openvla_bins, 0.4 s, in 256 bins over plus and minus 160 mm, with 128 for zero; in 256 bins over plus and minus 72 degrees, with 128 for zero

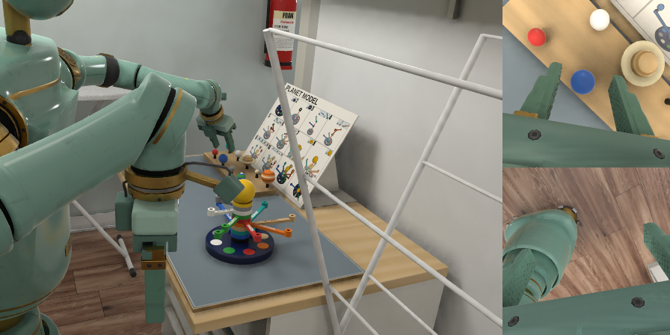R -116 138 607, -7 93 36, 15 37 -92, 110. L -87 -67 1558, 21 68 70, 83 25 -49, 49. Base. Camera 601, 7 -93 -36

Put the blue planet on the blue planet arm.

128 128 128 128 128 128 255 127 151 137 128 127 127 114 128 128 128
